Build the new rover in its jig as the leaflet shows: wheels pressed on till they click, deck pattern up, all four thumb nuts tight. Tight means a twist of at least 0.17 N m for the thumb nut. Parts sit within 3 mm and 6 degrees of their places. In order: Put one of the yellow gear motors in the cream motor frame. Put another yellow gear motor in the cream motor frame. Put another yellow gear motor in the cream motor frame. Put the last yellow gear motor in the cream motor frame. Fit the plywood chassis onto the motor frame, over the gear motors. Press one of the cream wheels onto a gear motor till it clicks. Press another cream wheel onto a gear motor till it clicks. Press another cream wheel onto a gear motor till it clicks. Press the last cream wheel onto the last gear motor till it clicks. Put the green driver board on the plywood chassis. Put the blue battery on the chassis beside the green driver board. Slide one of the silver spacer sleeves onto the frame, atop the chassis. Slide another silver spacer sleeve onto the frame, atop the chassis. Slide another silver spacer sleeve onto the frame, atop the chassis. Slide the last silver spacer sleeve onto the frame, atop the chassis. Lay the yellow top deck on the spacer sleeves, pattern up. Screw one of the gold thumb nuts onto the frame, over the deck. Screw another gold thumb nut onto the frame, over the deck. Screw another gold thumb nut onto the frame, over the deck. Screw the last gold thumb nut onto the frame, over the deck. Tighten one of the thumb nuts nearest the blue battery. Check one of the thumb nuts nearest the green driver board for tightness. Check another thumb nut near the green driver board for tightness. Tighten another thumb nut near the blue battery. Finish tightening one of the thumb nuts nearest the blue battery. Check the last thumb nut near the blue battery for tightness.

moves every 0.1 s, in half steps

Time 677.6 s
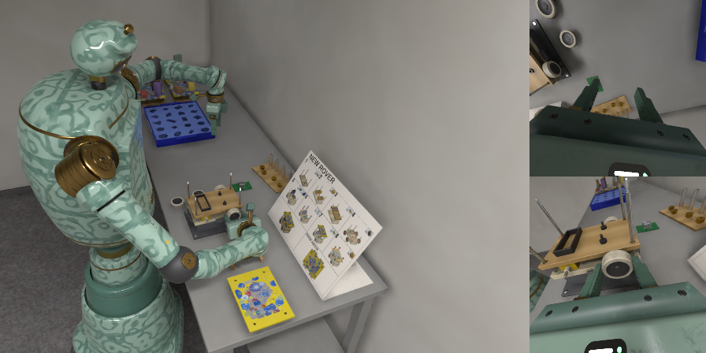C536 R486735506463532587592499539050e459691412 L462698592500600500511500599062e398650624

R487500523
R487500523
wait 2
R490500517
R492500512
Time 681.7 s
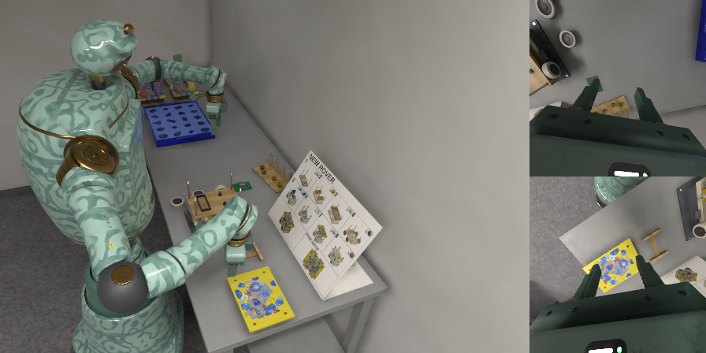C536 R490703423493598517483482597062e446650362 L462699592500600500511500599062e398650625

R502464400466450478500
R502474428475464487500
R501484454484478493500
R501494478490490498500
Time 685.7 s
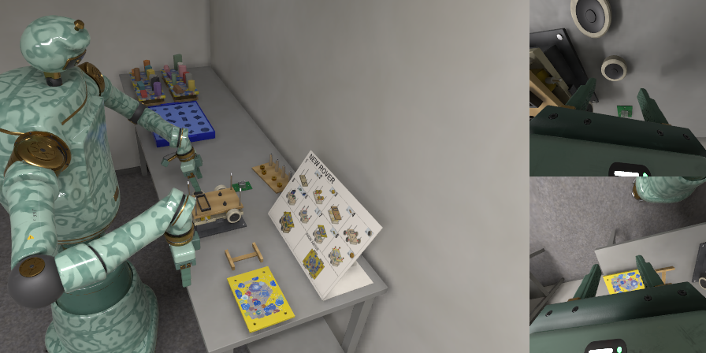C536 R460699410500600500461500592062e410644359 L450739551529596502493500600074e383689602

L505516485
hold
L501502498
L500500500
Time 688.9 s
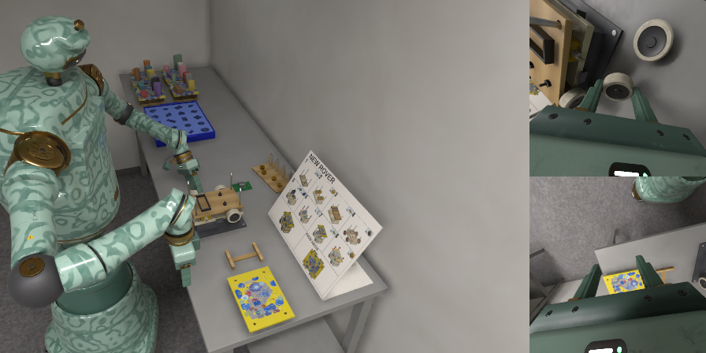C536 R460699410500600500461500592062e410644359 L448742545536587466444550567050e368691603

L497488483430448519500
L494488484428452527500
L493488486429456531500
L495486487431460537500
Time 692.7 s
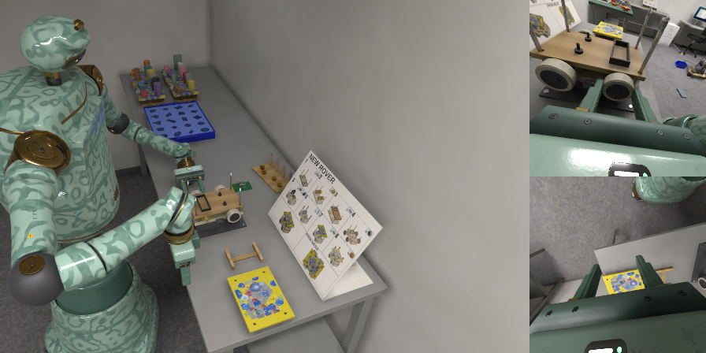C536 R460698411500600500460500592062e410645359 L450736528537533413408500461050e363698596

L511500476
hold
hold
hold
L508500482
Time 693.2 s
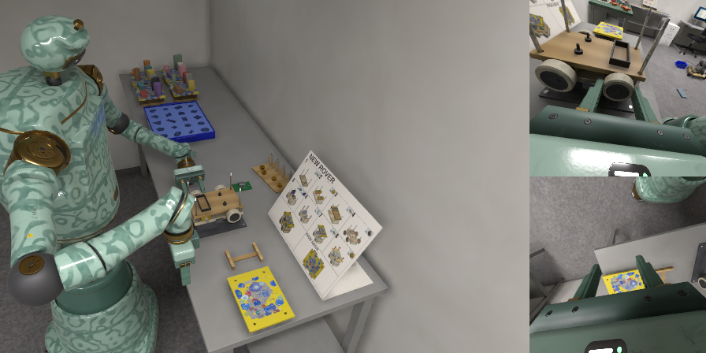C536 R460698410500600500460500592062e410645359 L450736528537533413408500460050e363698596

L507500485
L502500495
L499500502
L498500505
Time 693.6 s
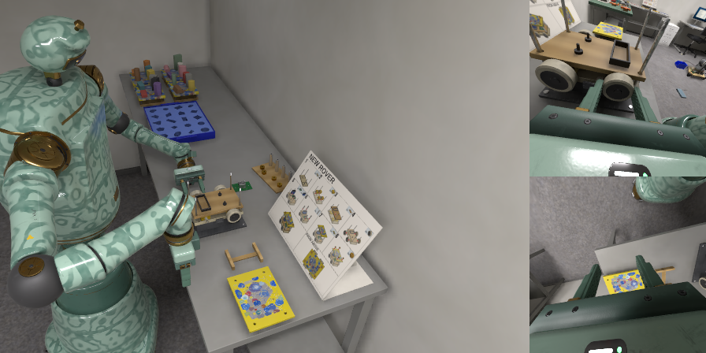C536 R460699410500600500461500592062e410645359 L450736528537532413408499461050e363698596

L496500509
hold
hold
hold
L497500501
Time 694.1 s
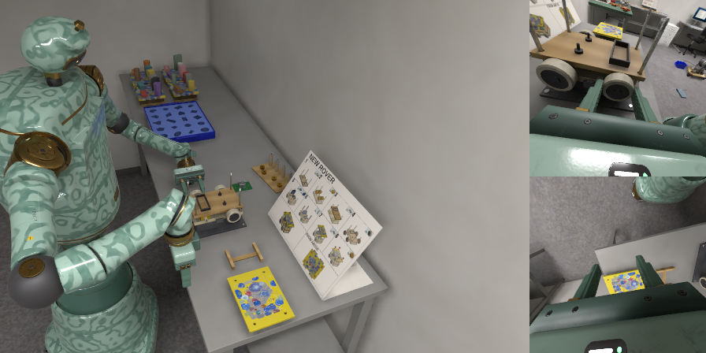C536 R460699410500600500461500592062e410645359 L450736529537532413408500461050e363698596

L498500499500500500511
hold
L500498500
hold
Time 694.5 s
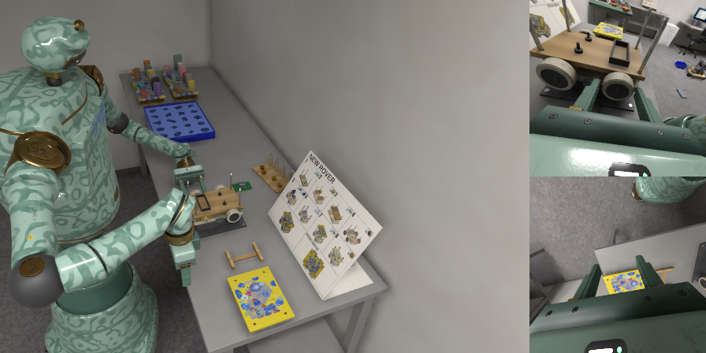C536 R460699410500600500461500592062e410645359 L450736529537532413408500461061e363698596

hold
hold
R504500511501498498512 L497500503
R512500527503496499500 L497498507
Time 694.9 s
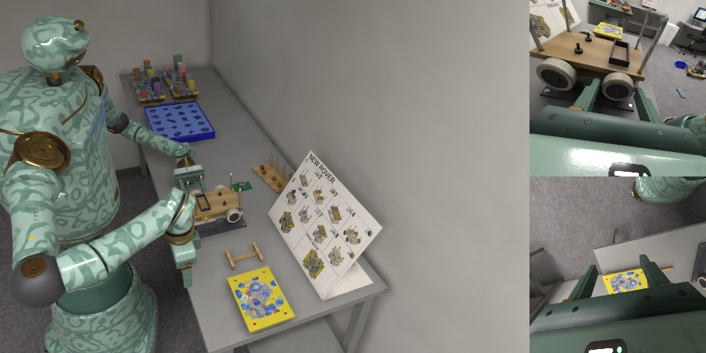C536 R461699411500600500460500591074e411645359 L449736529537532413408500461061e363698596

R522502552505492498500 L493498515
R533504577506490496500 L491494520
R543506599509486495500 L489484524503502499500
R549506610510484493500 L489474528507504494500
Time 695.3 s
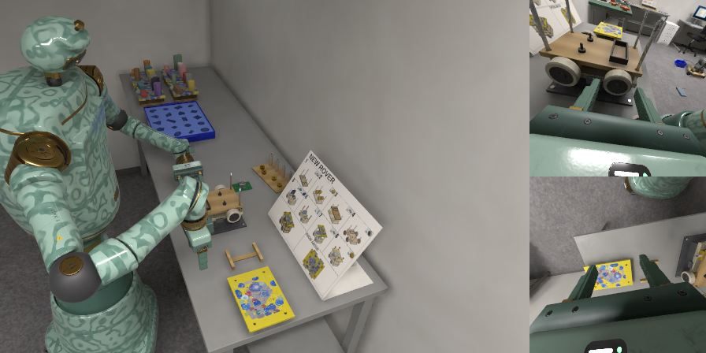C536 R467700425502600505454497588074e422651367 L448734533537533413408500461061e361696599

R553506616510482492500 L489462534519510487500
R551504615510482492500 L487456543531516479500
R550504617511484490500 L487456553547526469500
R552504618511484490500 L485460561557534462500e503438552
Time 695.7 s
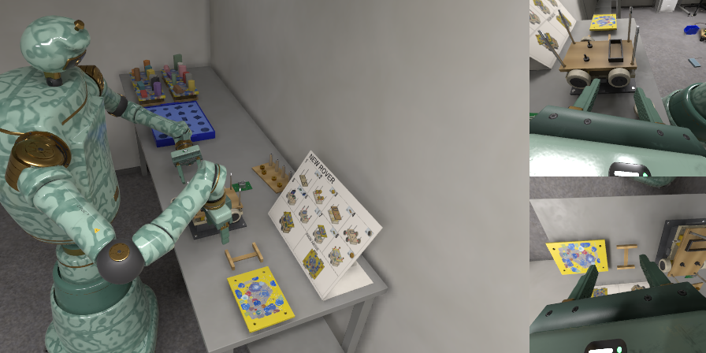C536 R480701453507599514441493581074e437658384 L445725544532550420406527479061e360685609

R550506617511482490500 L485462566560540459500
R544506615511482490500 L485466568561544462500
R526506611511484490500 L485466568561550466500
R503504605509486489500e518528572 L484464570559554472500
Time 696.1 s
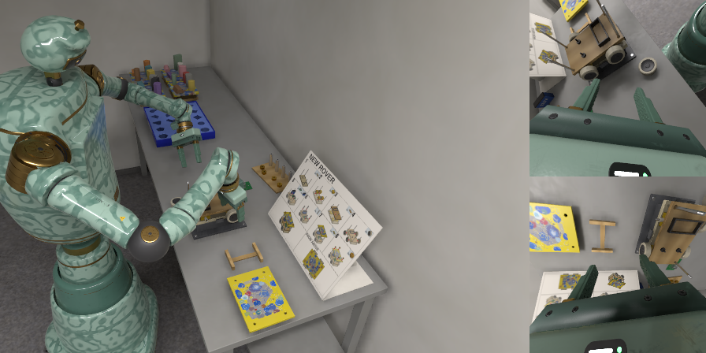C536 R487703477510597522431491572074e446663403 L442717558524575438418550528061e361671619

R470504596509486489500 L483462571557558476500
R441504592509484489500 L480462572556562479500
R421504587509484489500 L481462571554566483500
R411506585509486489500 L483462571551568488500
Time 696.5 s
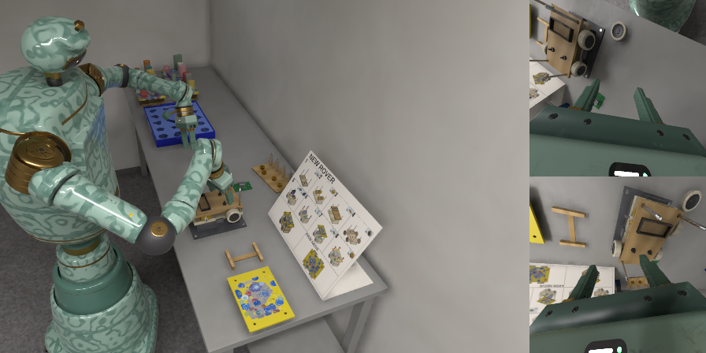C536 R475704496515595529423492564074e447668413 L438709574514592464450538578061e364660624

R406506587509486491500 L484460574551572495500
R406504585509484491500e491530553 L482460573548572500500
R407504583509486491500 L484464565542564504500
R405506584509486491500 L486468555534556507500
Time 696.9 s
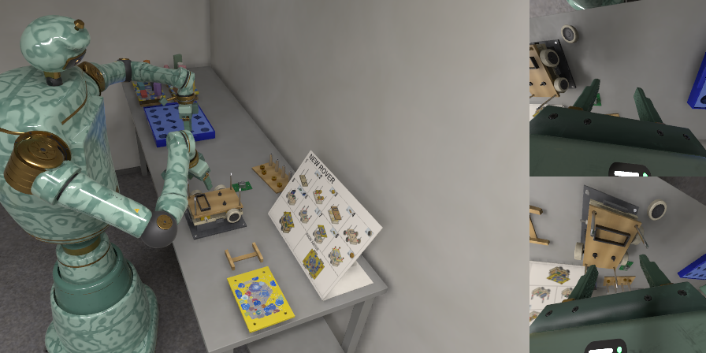C536 R457705512518592535417494556074e445674424 L435702587505599488490512599061e368654625

R405506582508486488500 L490478537524540506500
R408506581508486488500 L494488524514524504500
R415514576507486490500 L497496512507512503500
R424528566506488492500
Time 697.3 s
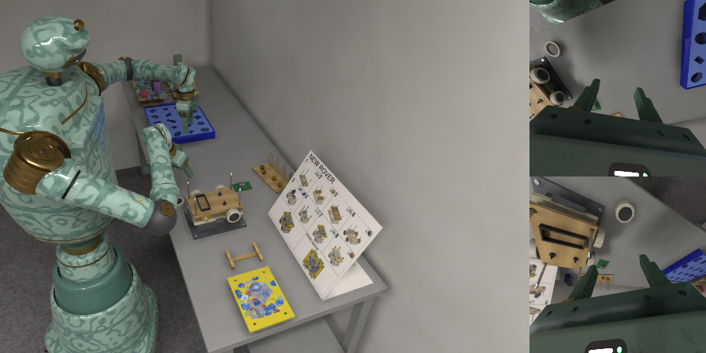C536 R436708531521588542411499546074e442679439 L434699593500600500512500599061e370652625

R447552548505492494500 L499500497
R466578531504494495500
R483598514
R495606502
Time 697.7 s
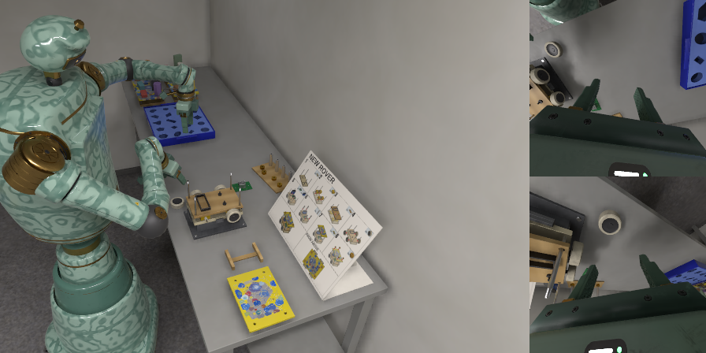C536 R429725537522587545410500543074e434687444 L434699593500600500512500599061e370653625

R502596496
R504574495
R502544496
R502522496
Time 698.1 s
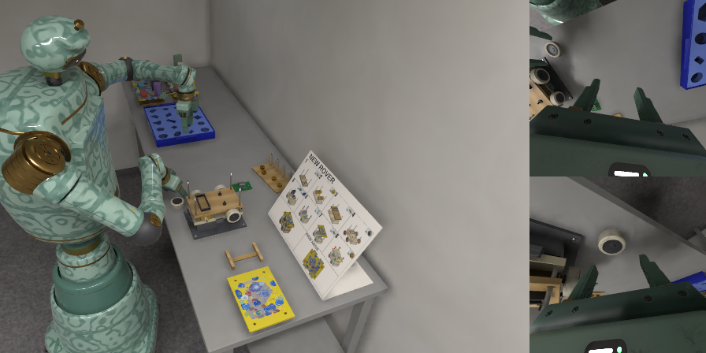C536 R430738537522587545410500543074e430692442 L434699593500600500511500599061e370653625

R501508498
hold
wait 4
R501506498
R501512498
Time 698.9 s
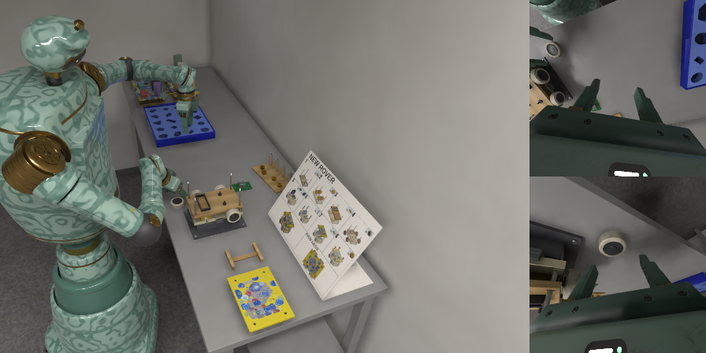C536 R430740537522587545410500543074e429692442 L434699593500600500511500599061e370653625

R501524498
R503532497499500502500
R503536497
R501534498
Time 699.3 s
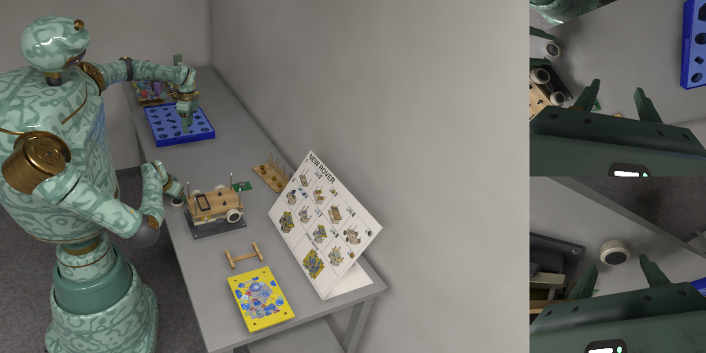C536 R431745537521587545410500543074e428694441 L434699593500600500511500599061e370653625

R499526497
R501516498
hold
hold
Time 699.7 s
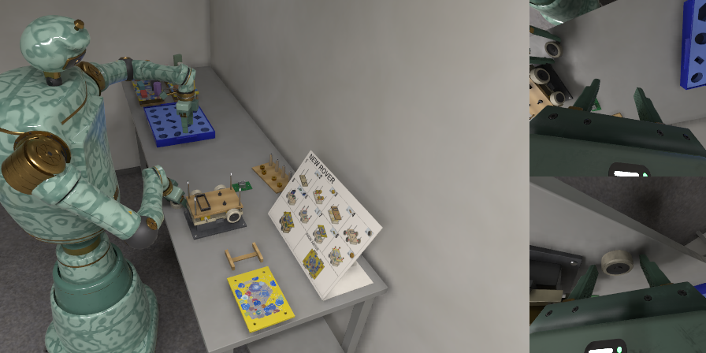C536 R431750536521587545410499543074e427695441 L434699593500600500511500599061e370653625

hold
R498498499500500500464
hold
R500500500
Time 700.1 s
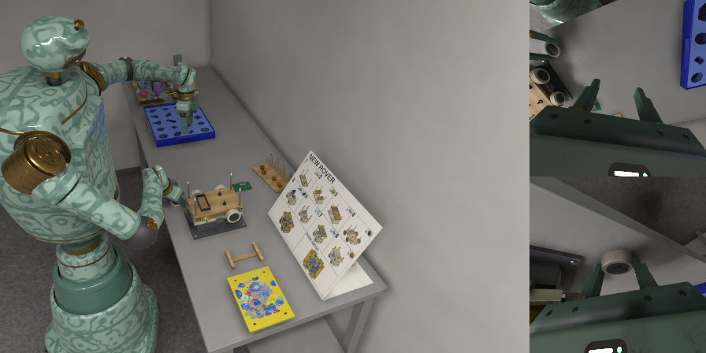C536 R430750536521587545410499543050e427695441 L434699593500600500511500599061e370653625

hold
hold
hold
R500488500
R500470500
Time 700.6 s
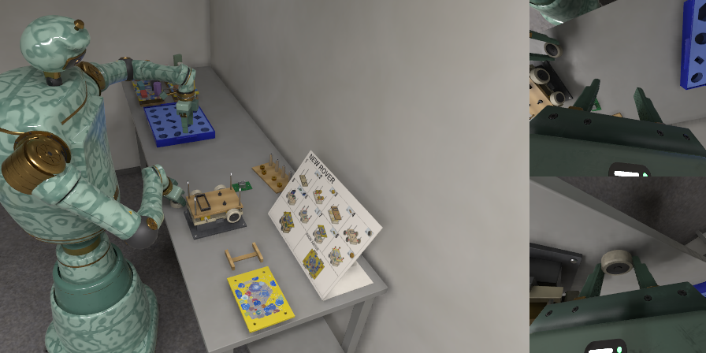C536 R431748536521587545410500543050e427694441 L434699593500600500511500599061e370653625

R500442500
R500416500e525478503
R498392499e533470509
R498378499502502501500e535464514
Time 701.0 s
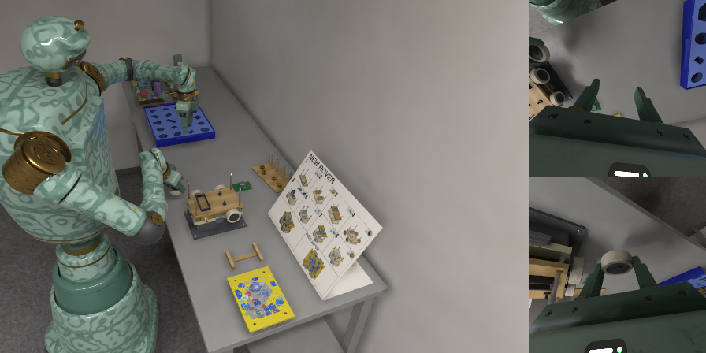C536 R431729536521587545410499543050e432690441 L434699593500600500511500599061e370653625

R502382495504506506500 L500498500
R510388487507514514500
R521402474514528528500
R529416460519540540500
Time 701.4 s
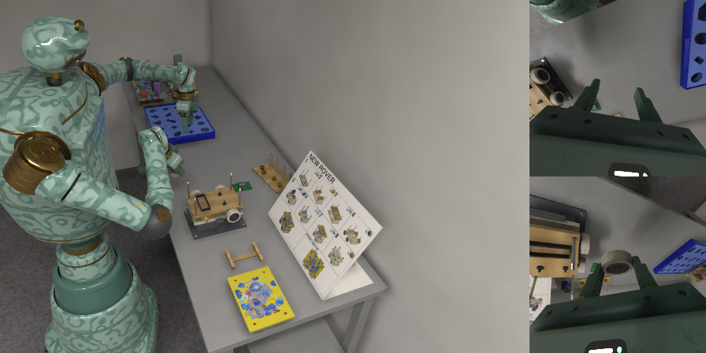C536 R434707532516586549419483556050e438684440 L434699593500600500511500599061e370653625

R538426451524550553500
R543432445525558560500
R544436443524558564500
R544438443520556566500
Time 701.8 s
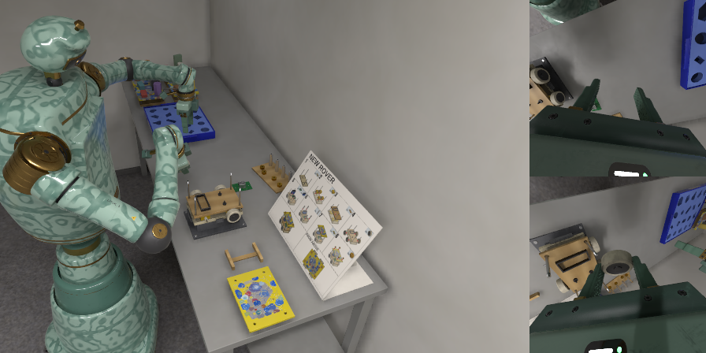C536 R443693521502580560462446575050e440682426 L434699593500600500511500599061e370653625

R544444441517556569500
R547452440513556572500
R545468439513552574500
R544484441510550575500e482498439
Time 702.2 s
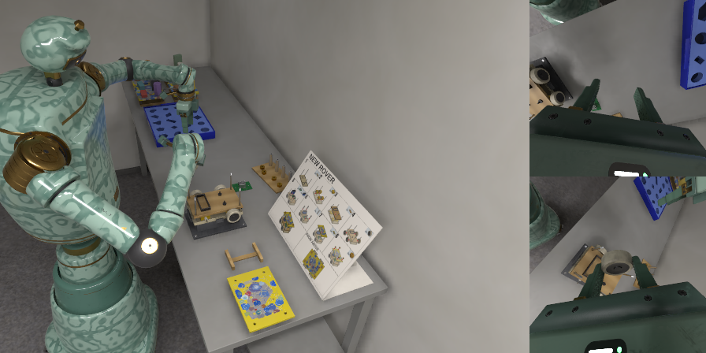C536 R452684508487571569525435572050e441678411 L434699593500600500511500599061e370653625

R544498441505548575500e481500445
R544504441501544575500e483494451
R544506441499542579500e488488455
R542510442497538578500e491486463
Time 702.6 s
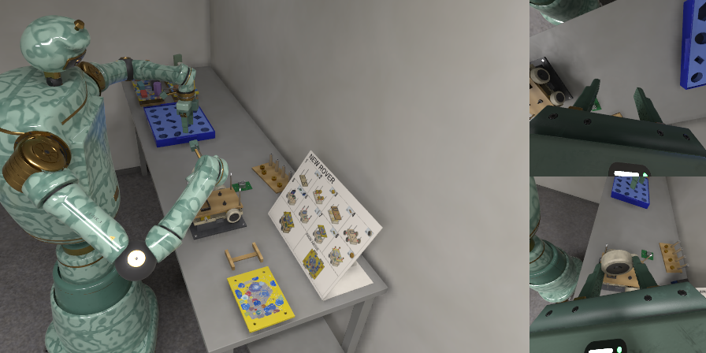C536 R462685496473559576576465554050e437676401 L434699593500600500511500599061e370653625

R539522448495532568500e491492472
R532540458494526557500e490502484
R520570472495518540500
R509594484497510521500
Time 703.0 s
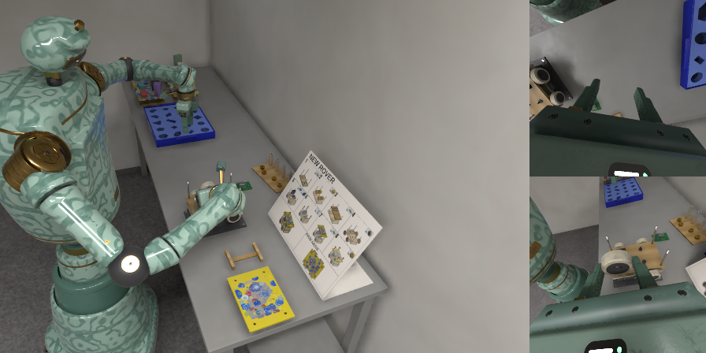C536 R468696488466550579591498541050e435677397 L434699593500600500511500599061e370653625

R502612495499504508500
R501622498
R497622501
R498616499
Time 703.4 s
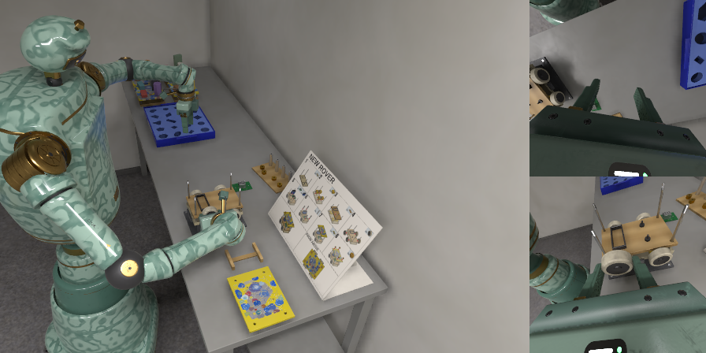C536 R468721487465549580592501540050e430686401 L434699593500600500511500599061e370653625

R498596499
R498572499
R499544502
R499522502
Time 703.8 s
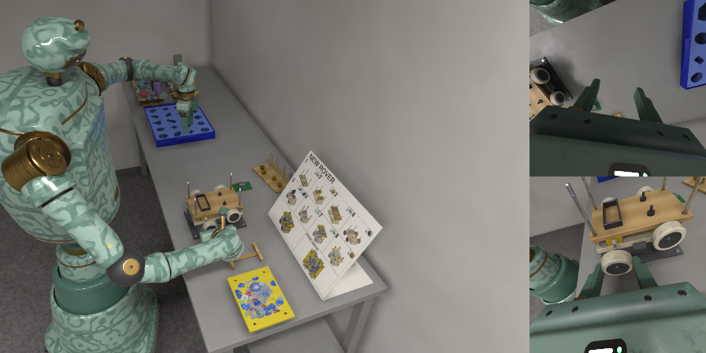C536 R468735488466550580592500540050e428691407 L434699593500600500511500599061e370653625

hold
R499502497
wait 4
R500498500
hold
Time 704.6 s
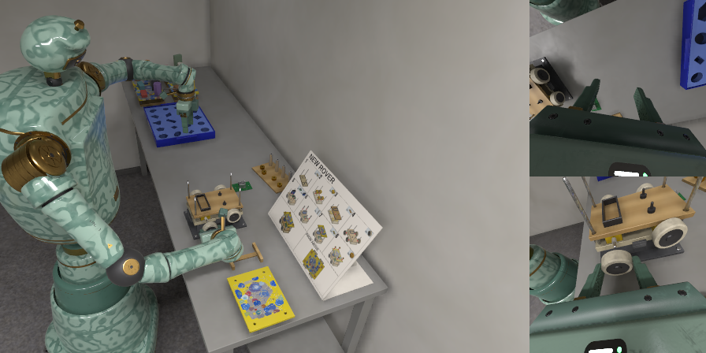C536 R468736487466550579592500540050e428691407 L434699593500600500511500599061e370653625

hold
R498498505
R495498511
R493498516
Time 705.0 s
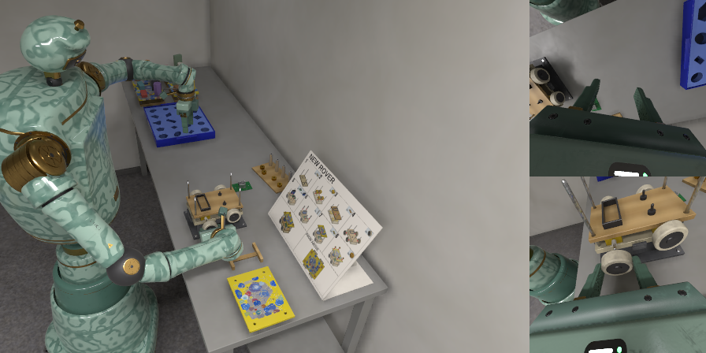C536 R468736489466550579592500539050e428691408 L434699593500600500511500599061e370653625

R490498522e495510511
R490498522
R491498520
R493498515
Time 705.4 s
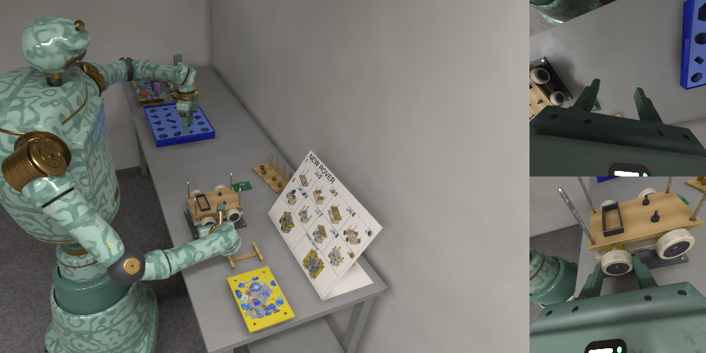C536 R466735493466550579592500540050e427693410 L434699593500600500511500599061e370653625

R493500510
R495500506
hold
hold
hold
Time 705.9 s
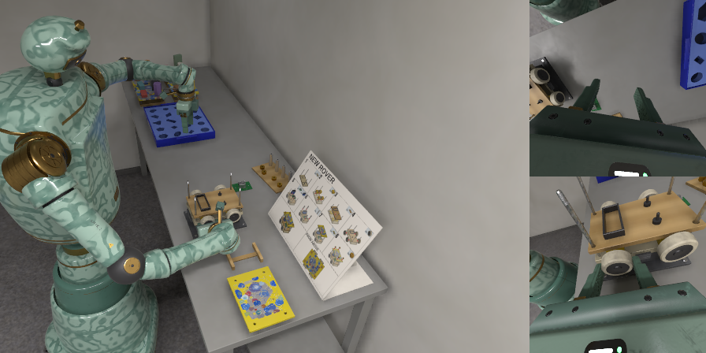C536 R465735494466550579592500540050e427693410 L434699593500600500511500599061e370653625

R498498505
R495498511
R493498516
R492500518
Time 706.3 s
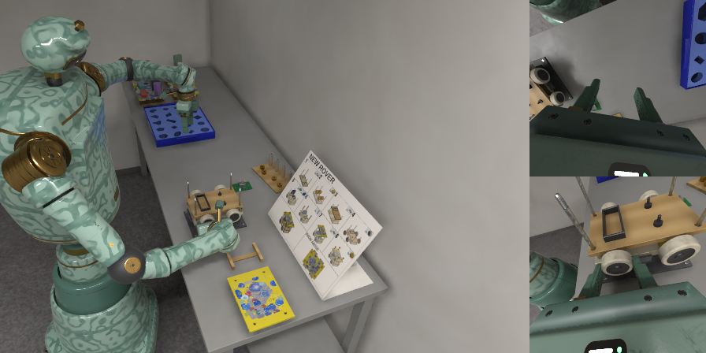C536 R464735496466551579592500540050e427693411 L434699593500600500512500599061e370653625

R491500520
R489500524
R489500524
hold
hold
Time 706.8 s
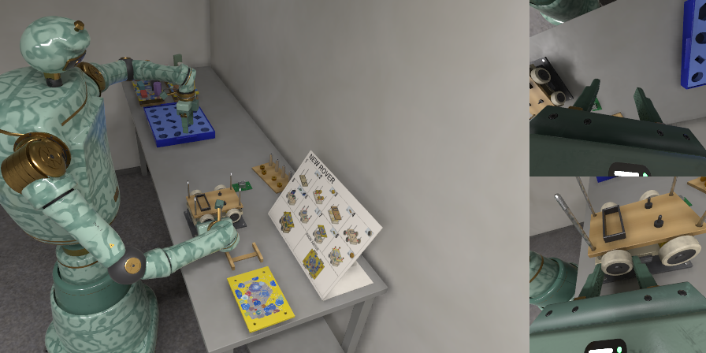C536 R464735496466551579592500540050e427693411 L434698592500600501512499599061e370653625

R492500518
R493500515
R498500505
R501500498
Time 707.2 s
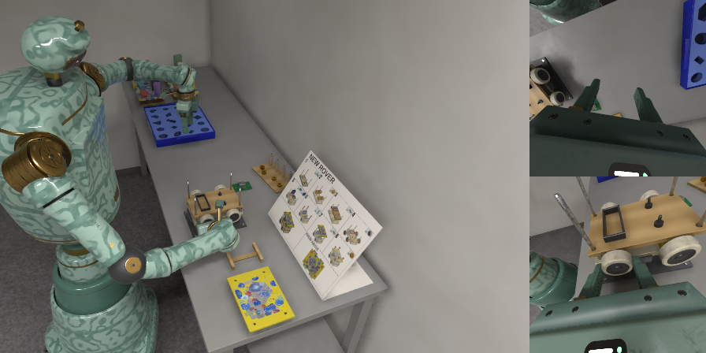C536 R464735496465550579592500540050e427693411 L434699593500600500511500599061e370653625

R503500493
R504498491
hold
R502498495
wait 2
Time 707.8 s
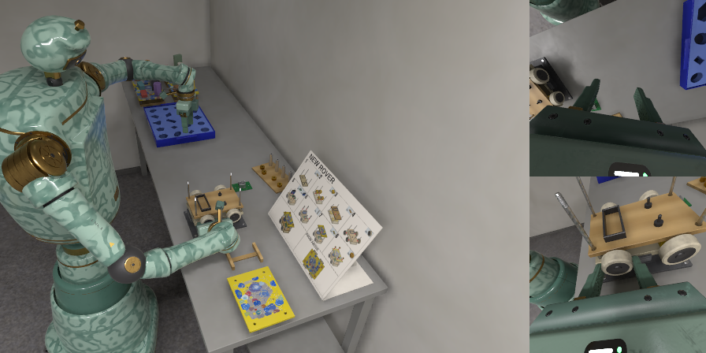C536 R465735495465550579592500540050e427693411 L434699593500600500511500599061e370653625

R501500498
R500500500500500500512
R499500502
R497498501
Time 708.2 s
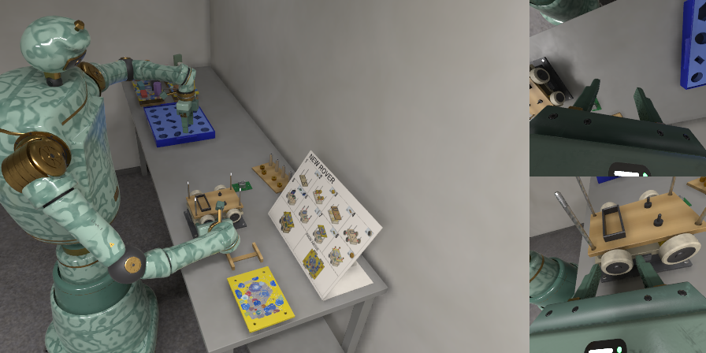C536 R465736496465550579592500540062e427693411 L434699593500600500512500599061e370653625

hold
hold
R500500500
hold
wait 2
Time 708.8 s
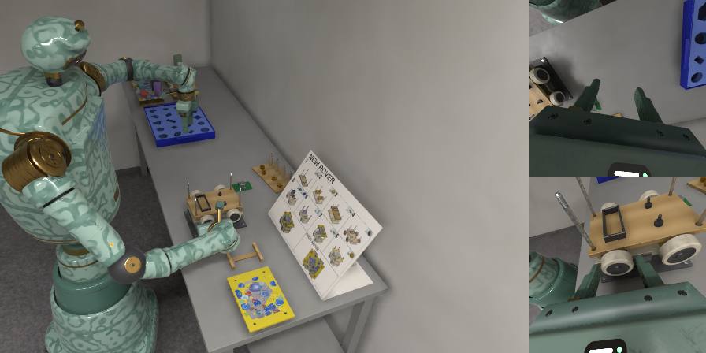C536 R465736496465550579592500540062e427693411 L434699593500600500511500599061e370653625

R500498496 L509506495500498500485
R502498490 L522516490500494500500
R507498484 L543530482500490500500
R510494478 L562544475500486500500e560560466
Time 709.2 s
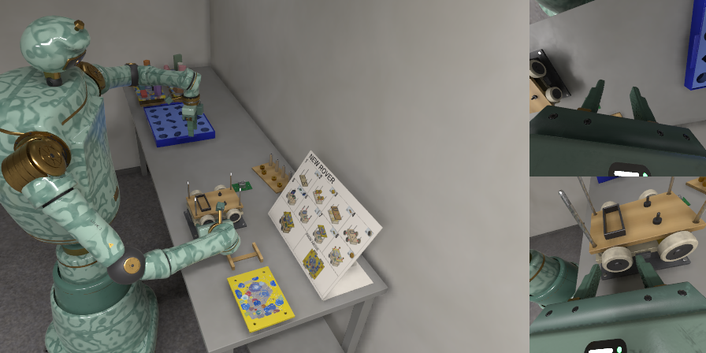C536 R465735493465550579592500540062e427693410 L441703591499600500506500600046e375658623

R510480469498496495500 L583556467501480498500e574570453
R506466459497492488500 L592564463501478498500e579568442
R501454439492484474500 L598566459499478497500
R498448418488474459500 L598568459499476497500
